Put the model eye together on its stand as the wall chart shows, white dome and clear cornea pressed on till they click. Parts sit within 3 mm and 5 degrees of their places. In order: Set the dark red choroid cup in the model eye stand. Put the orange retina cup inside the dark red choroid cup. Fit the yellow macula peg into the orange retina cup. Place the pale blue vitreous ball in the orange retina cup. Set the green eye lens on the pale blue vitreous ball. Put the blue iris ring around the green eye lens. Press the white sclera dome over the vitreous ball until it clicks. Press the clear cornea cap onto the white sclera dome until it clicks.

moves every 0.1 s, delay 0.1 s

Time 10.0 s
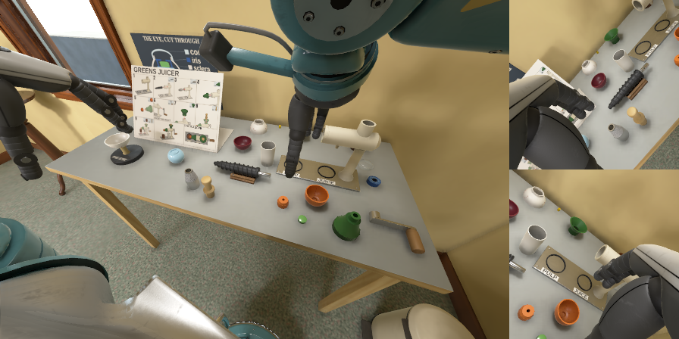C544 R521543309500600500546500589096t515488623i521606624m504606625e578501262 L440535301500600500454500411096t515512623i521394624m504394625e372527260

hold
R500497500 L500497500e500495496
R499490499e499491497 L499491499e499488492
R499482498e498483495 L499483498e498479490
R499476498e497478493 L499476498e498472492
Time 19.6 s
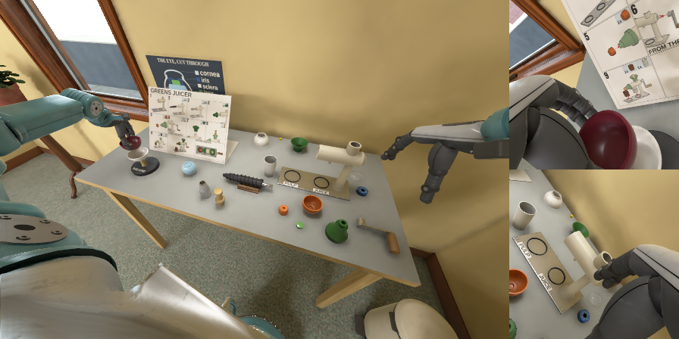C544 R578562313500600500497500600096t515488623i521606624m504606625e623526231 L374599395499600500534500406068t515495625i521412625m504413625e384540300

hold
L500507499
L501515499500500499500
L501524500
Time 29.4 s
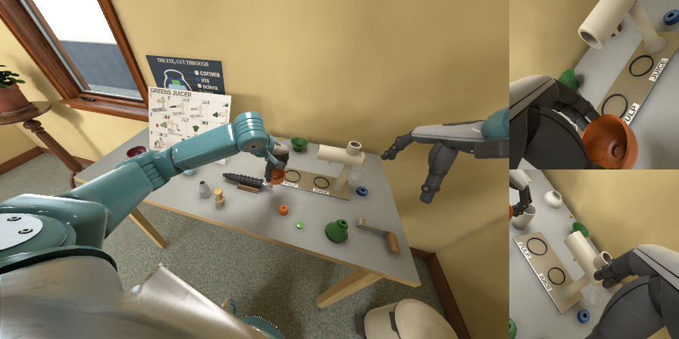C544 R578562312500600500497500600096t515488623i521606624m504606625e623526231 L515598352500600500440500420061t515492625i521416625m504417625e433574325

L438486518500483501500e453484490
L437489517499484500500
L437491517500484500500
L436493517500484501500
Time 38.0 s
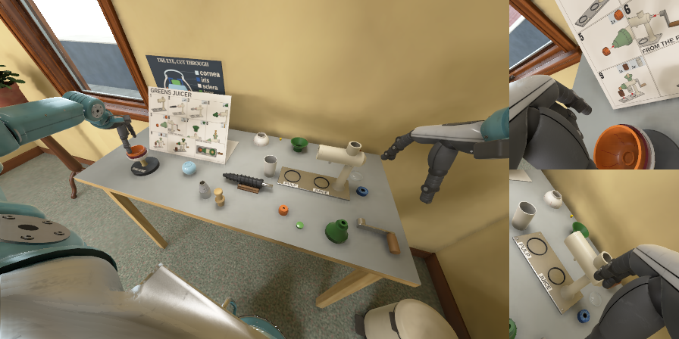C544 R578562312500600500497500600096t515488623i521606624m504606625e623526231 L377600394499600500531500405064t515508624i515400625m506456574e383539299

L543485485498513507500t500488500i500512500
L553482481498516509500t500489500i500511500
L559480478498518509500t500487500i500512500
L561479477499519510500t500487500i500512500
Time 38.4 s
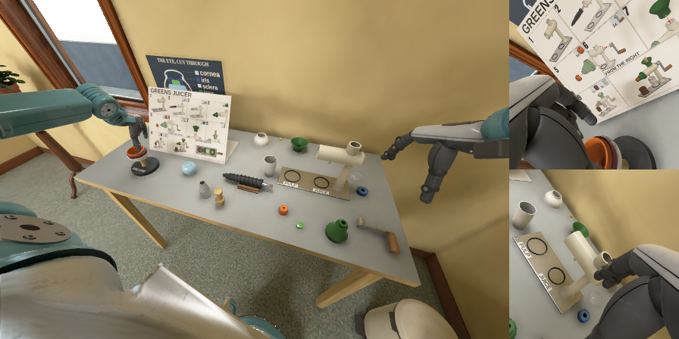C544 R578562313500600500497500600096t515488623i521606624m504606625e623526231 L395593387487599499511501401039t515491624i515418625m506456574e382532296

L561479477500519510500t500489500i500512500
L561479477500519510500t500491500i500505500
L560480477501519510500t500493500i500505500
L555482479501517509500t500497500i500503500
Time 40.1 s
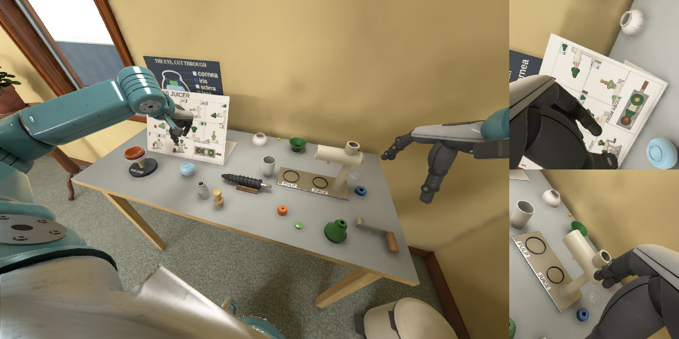C544 R578562313500600500497500600096t515488623i521606624m504606625e623526232 L440577370464592515462500407014t515473625i515433625m506456575e386545305

B526528443
B529531435
L500500500 B531531433
B530530435
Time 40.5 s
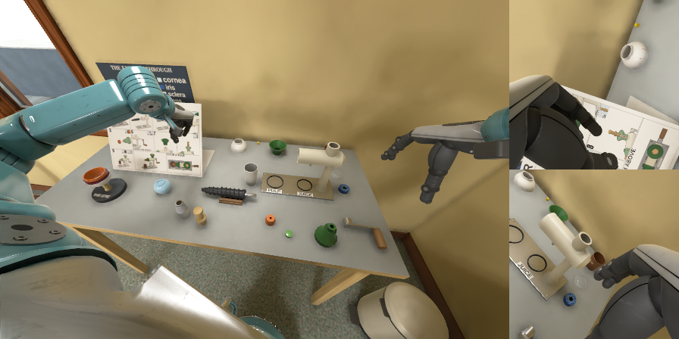C544 R578562313500600500497500600096t515488623i521606624m504606625e623526231 L440577370464592515462500407014t515473625i515433625m506456575e387546304

B526527442
B521522453
B514515467
B507508483
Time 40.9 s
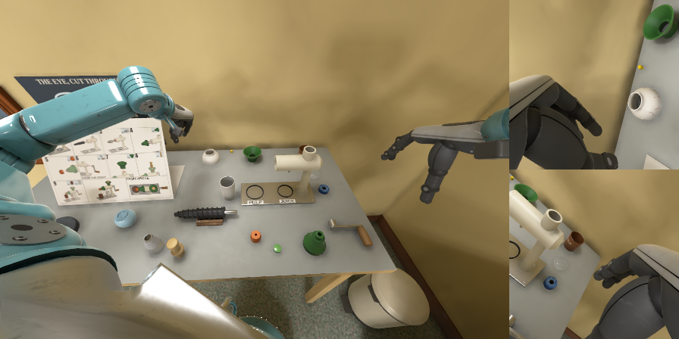C544 R578562312500600500497500600096t515488623i521606624m504606625e623526231 L440577370463592515462500407014t515473625i515433625m506456575e387546303

hold
hold
hold
hold
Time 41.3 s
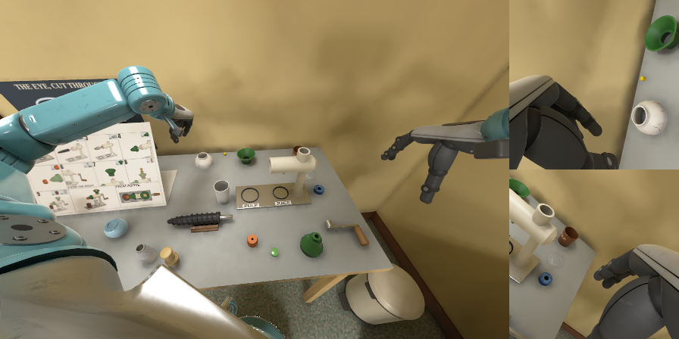C544 R578562313500600500497500600096t515488623i521606624m504606625e623526231 L440577370464592515462500407014t515473625i515433625m506456575e387545304

hold
hold
L501500500
L507500503500502500500
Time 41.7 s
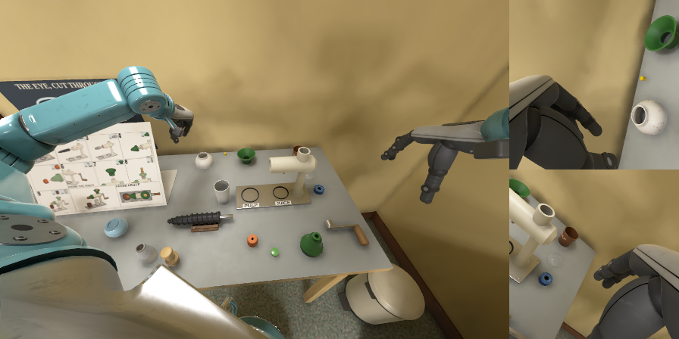C544 R578562313500600500497500600096t515488623i521606624m504606625e623526231 L440577370464592515462500407014t515473625i515433625m506456575e387545304

L514499508500504501500
L526499514501505502500
L537499520501506502500
L548499525502506503500
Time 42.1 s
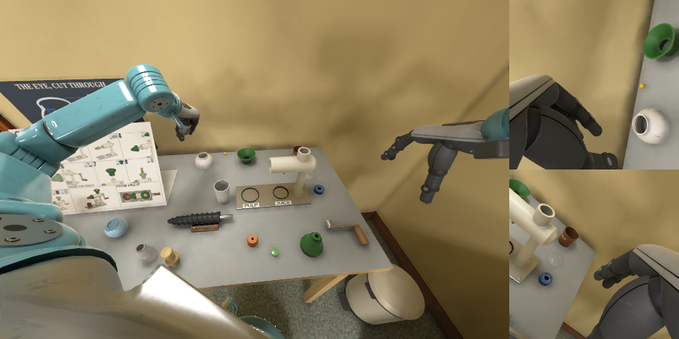C544 R578562313500600500497500600096t515488623i521606624m504606625e623526231 L446577373463591517458500409014t515473625i515433625m506456575e393554310

L553500527502503504500
L552504529503500505500
L546511531503497505500
L531524532503498504500
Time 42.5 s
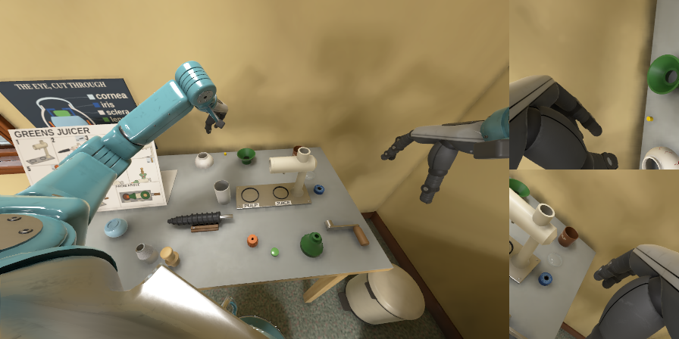C544 R578562313500600500497500600096t515488623i521606624m504606625e623526231 L467577385459589521454500411014t515473625i515433625m506456575e416564324

L515536532502500503500
L501546532502504502500
L493552531502507502500
L487553528502509502500
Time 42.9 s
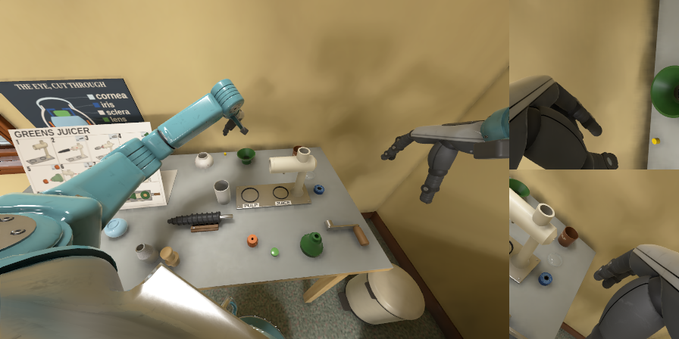C544 R578562313500600500497500600096t515488623i521606624m504606625e623526231 L475590398454586523454499411014t515473625i515433625m506456575e429568327

L485550525502509501500e492509493
L486541521501508500500
L488533516501507500500
L491525511501505500500
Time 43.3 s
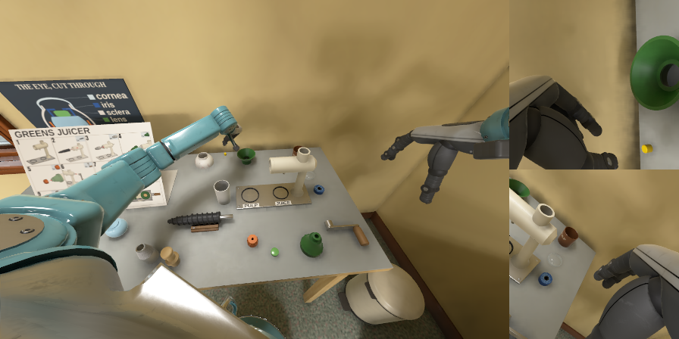C544 R578562313500600500497500600096t515488623i521606624m504606625e623526231 L471610410455584530444499417014t515473625i515433625m506456575e427572324

L492520509501504500500
L493516508501504500500
L494515507500503500500
L495514506500503500500
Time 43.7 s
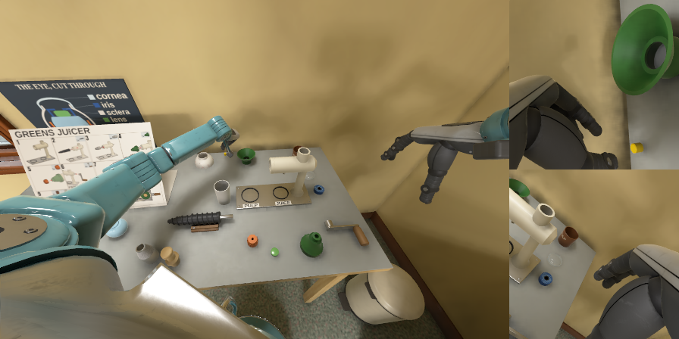C544 R578562313500600500497500600096t515488623i521606624m504606625e623526231 L468619414457584534438500422014t515473625i515433625m506456575e427574323

L496512505
L497507503
L499502501500501500500
hold
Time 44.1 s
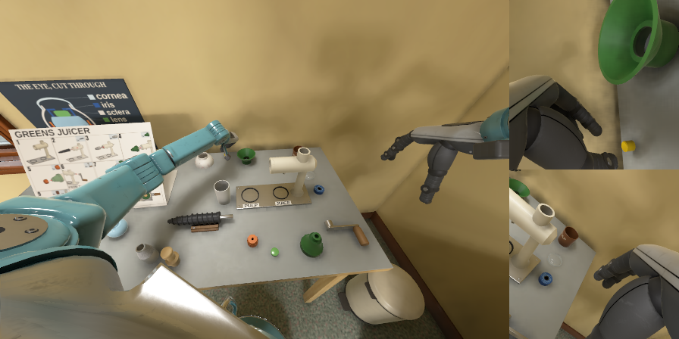C544 R578562313500600500497500600096t515488623i521606624m504606625e623526231 L466624416458584535436500423014t515473625i515433625m506456575e429575323

L500500500
L500501500
L499504500
L498509500
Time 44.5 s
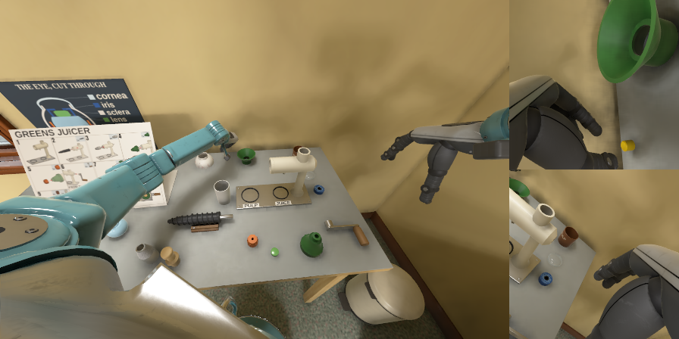C544 R578562313500600500497500600096t515488623i521606624m504606625e623526231 L466624416458584535435500424014t515473625i515433625m506456575e428575323

L497514500
L497517500500499499500
L499514500
L499510500
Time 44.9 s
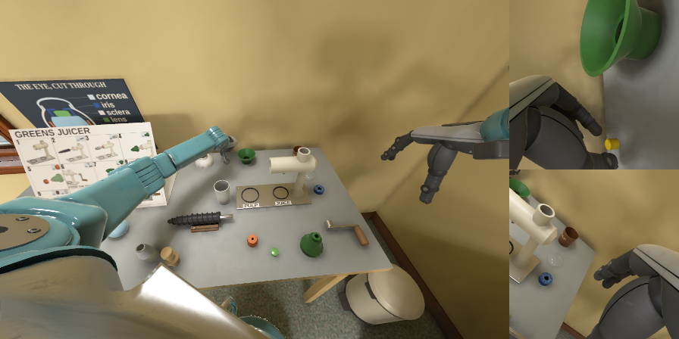C544 R578562313500600500497500600096t515488623i521606624m504606625e623526231 L465630416459584535436500423014t515473625i515433625m506456575e429577322

L500506500
hold
hold
hold
L499502500500501501500t501494500i500504500
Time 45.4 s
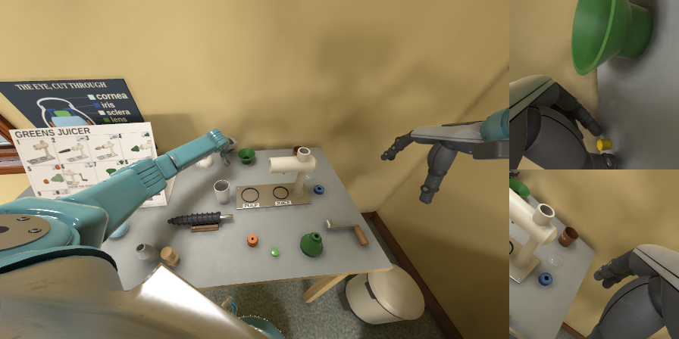C544 R578562313500600500497500600096t515488623i521606624m504606625e623526231 L465632416459584535436500423014t514474624i515433625m506456575e430578322

hold
Li500505500
Lt500494500i500505500
Lt501495500i501505500
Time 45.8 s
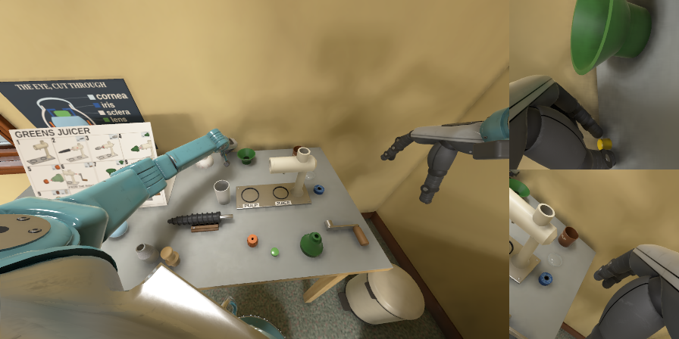C544 R578562313500600500497500600096t515488623i521606624m504606625e623526231 L465632416458584536435500424008t514469625i515436626m506456575e430578322

Lt501495500i501506500
Lt501495500i501507500
L499503500t500495500i501507500
Lt500498499i501504499
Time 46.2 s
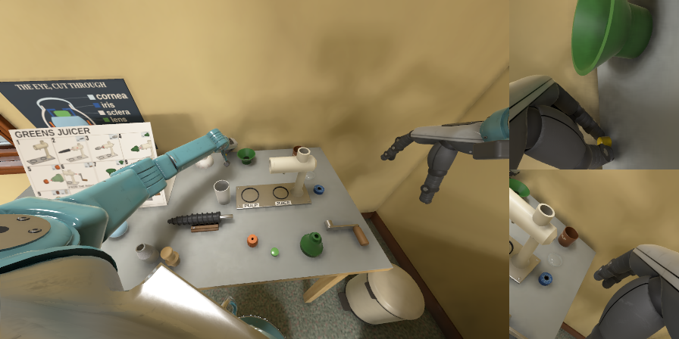C544 R578562313500600500497500600096t515488623i521606624m504606625e623526231 L465632417458584536435500424001t515464625i515440627m506456575e430578322

Lt500495498i501507497m500500498
Lt501494498i501508497m500500497
L499503499t501493498i502509497
L499502499i501509498m500500497
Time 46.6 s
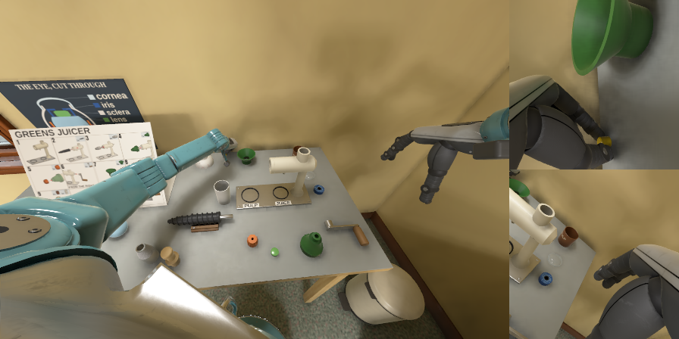C544 R578562313500600500497500600096t515488623i521606624m504606625e623526231 L465632417459584536435501424000t515463625i516441626m506456573e430578322

L500496498m500500497
L502487497499498500500m500500497
L508474494500495500500i501507498m500500497
L515464490500492500500t501494499i501506498
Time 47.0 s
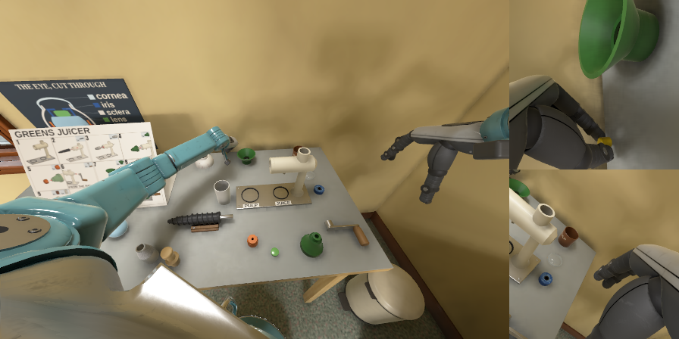C544 R578562313500600500497500600096t515488623i521606624m504606625e623526231 L466628416458584534437500422000t515464625i516442626m506456569e429577322

L519456486500489500500
L520450483500486500500
L514450481500483501500e512487510
L506455481499481501500
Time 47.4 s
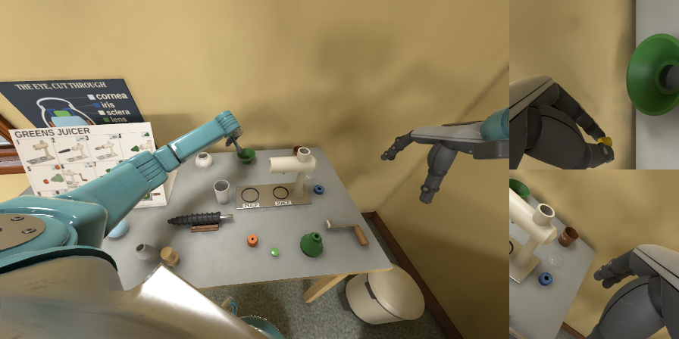C544 R578562313500600500497500600096t515488623i521606624m504606625e623526231 L473609409453584527451500413000t515464625i516442626m507456568e431574324

L495469482499479500500
L487485485500477500500t501493498i501507498
L484503490500476500500
L485519494500477500500m500500499
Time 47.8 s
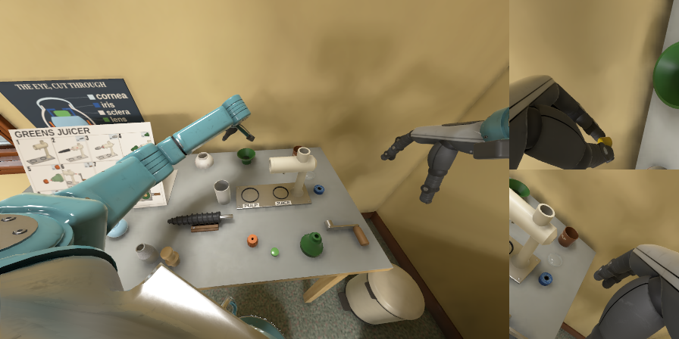C544 R578562313500600500497500600096t515488623i521606624m504606625e623526231 L470598401447584511481500402000t515464625i516442626m507456568e435571327

L488537499499479501500t501494498i501506498
L490549503499482501500
L492552505500487500500m500500501
L495548505501492500500
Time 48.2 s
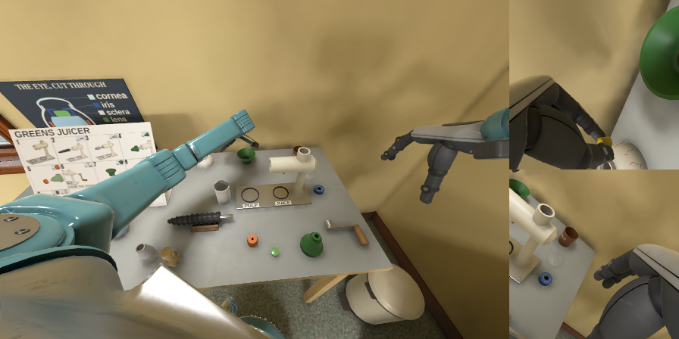C544 R578562313500600500497500600096t515488623i521606624m504606625e623526231 L465615401446584494510499401000t515464625i516442626m507456567e442574326

L497536504501495500500
L499523503
L500511502500499500500t501493498
Lt501494498
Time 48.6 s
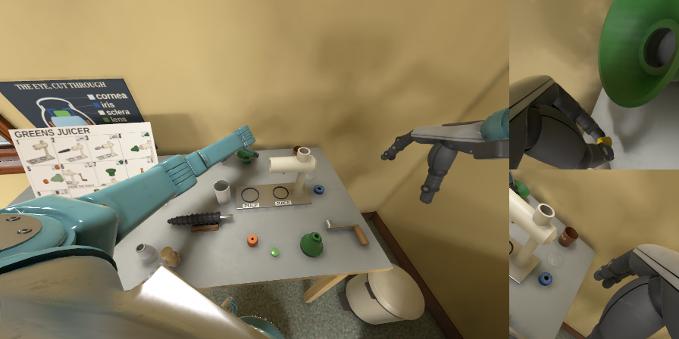C544 R578562313500600500497500600096t515488623i521606624m504606625e623526231 L463628402446584491517500401000t515464625i516441626m507456568e449578324

L500500500
hold
hold
L500503500
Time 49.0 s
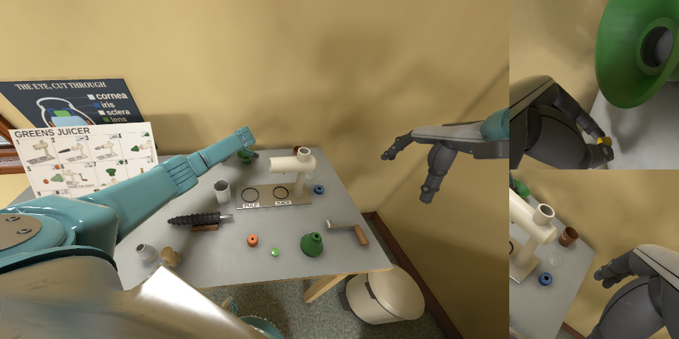C544 R578562313500600500497500600096t515488623i521606624m504606625e623526231 L463629402446584490517500401000t515464625i516441626m507456568e450578324

L500507500
L500509500
L500508500
L500505499
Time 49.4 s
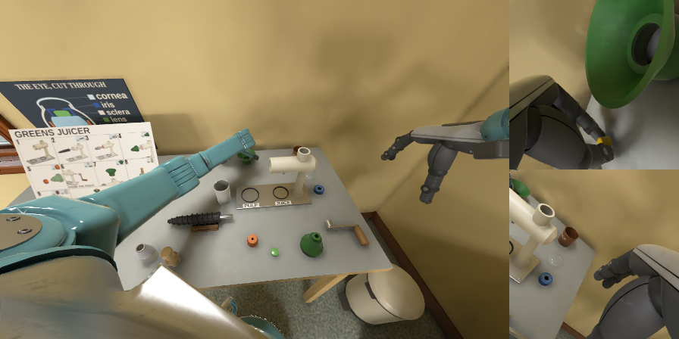C544 R578562313500600500497500600096t515488623i521606624m504606625e623526231 L463631402446584490517500401000t515464625i516441626m507456568e451578324

L500502499
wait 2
Lt500497499i500503499
Lt500499500i500499500
Lt500501500
